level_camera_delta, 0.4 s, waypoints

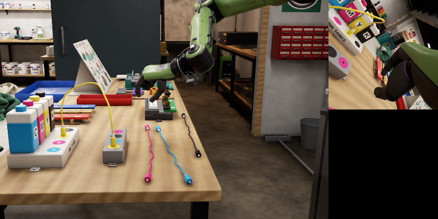R -58 242 1139, -33 83 45, -93 -37 0, 16, tips 15 25 124, 15 69 125, 6 44 74, -10 40 66. Base. Camera 388, 0 24 97, 100 -1 0

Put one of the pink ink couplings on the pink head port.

R501562505505507496501t500500500i500500500m500500500r500500499
